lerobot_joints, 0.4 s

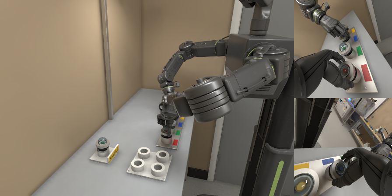R joints 81 46 -111 111 110 -49 -71, 365 -101 69, 1 -2 -100, -48 87 -2, 60, tips 13 2 104, 20 75 105, 5 75 105, -8 34 52, -18 33 46. L joints 80 49 -113 119 67 -30 2, 392 76 67, 0 0 -100, -25 97 0, 60, tips 13 -2 105, 21 -76 105, 5 -75 105, -8 -34 51, -18 -34 45. Torso joints 806. Base. Camera 376 892 547, 13 -92 -37, -99 -14 1
{"right_j1.pos": 80.9, "right_j2.pos": 46.5, "right_j3.pos": -110.7, "right_j4.pos": 110.6, "right_j5.pos": 110.2, "right_j6.pos": -48.5, "right_j7.pos": -70.7, "right_grip.pos": 75, "right_thumb_x.pos": 12.9, "right_thumb_y.pos": 2.3, "right_thumb_z.pos": 104.5, "right_index_x.pos": 20.4, "right_index_y.pos": 75.3, "right_index_z.pos": 105.3, "right_middle_x.pos": 5.3, "right_middle_y.pos": 75.3, "right_middle_z.pos": 105.0, "right_ring_x.pos": -8.3, "right_ring_y.pos": 33.8, "right_ring_z.pos": 51.6, "right_little_x.pos": -18.2, "right_little_y.pos": 33.3, "right_little_z.pos": 46.4, "left_j1.pos": 80.3, "left_j2.pos": 48.5, "left_j3.pos": -113.2, "left_j4.pos": 118.9, "left_j5.pos": 67.0, "left_j6.pos": -30.4, "left_j7.pos": 1.7, "left_grip.pos": 75, "left_thumb_x.pos": 12.5, "left_thumb_y.pos": -2.5, "left_thumb_z.pos": 104.6, "left_index_x.pos": 20.7, "left_index_y.pos": -75.8, "left_index_z.pos": 105.1, "left_middle_x.pos": 5.4, "left_middle_y.pos": -75.0, "left_middle_z.pos": 105.1, "left_ring_x.pos": -8.2, "left_ring_y.pos": -33.9, "left_ring_z.pos": 51.4, "left_little_x.pos": -18.4, "left_little_y.pos": -33.7, "left_little_z.pos": 44.6, "t1.pos": 806.2, "forward.pos": 0.0, "left.pos": 0.0, "turn_left.pos": 0.0}

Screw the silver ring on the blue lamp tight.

{"right_j1.pos": 80.8, "right_j2.pos": 36.3, "right_j3.pos": -109.4, "right_j4.pos": 100.5, "right_j5.pos": 116.9, "right_j6.pos": -69.2, "right_j7.pos": -100.2, "right_grip.pos": 74, "right_thumb_x.pos": 12.9, "right_thumb_y.pos": 3.3, "right_thumb_z.pos": 104.5, "right_index_x.pos": 20.4, "right_index_y.pos": 75.4, "right_index_z.pos": 105.3, "right_middle_x.pos": 5.2, "right_middle_y.pos": 75.4, "right_middle_z.pos": 104.3, "right_ring_x.pos": -8.3, "right_ring_y.pos": 34.1, "right_ring_z.pos": 54.6, "right_little_x.pos": -18.3, "right_little_y.pos": 33.3, "right_little_z.pos": 48.0, "left_j1.pos": 80.0, "left_j2.pos": 48.7, "left_j3.pos": -112.8, "left_j4.pos": 119.3, "left_j5.pos": 65.6, "left_j6.pos": -30.8, "left_j7.pos": 3.1, "left_grip.pos": 74, "left_thumb_x.pos": 12.6, "left_thumb_y.pos": -2.4, "left_thumb_z.pos": 104.6, "left_index_x.pos": 19.9, "left_index_y.pos": -75.6, "left_index_z.pos": 105.1, "left_middle_x.pos": 5.4, "left_middle_y.pos": -75.4, "left_middle_z.pos": 105.1, "left_ring_x.pos": -8.3, "left_ring_y.pos": -34.0, "left_ring_z.pos": 54.2, "left_little_x.pos": -18.3, "left_little_y.pos": -33.0, "left_little_z.pos": 47.2, "t1.pos": 806.2, "forward.pos": -0.1, "left.pos": 0.1, "turn_left.pos": 0.0}
